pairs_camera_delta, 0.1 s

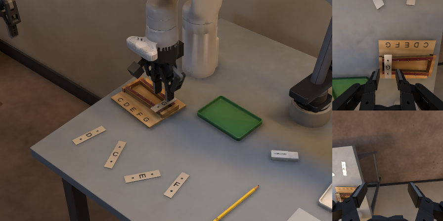R -390 -205 1323, 1 76 66, -68 -47 56, 85. L -7 -53 1359, 2 76 65, -67 -48 57, 36. Camera 925, -1 -76 -66

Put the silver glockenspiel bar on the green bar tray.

L: position x=+1 y=+10 z=+11 rotation rx=+0.0 ry=+0.1 rz=+0.0
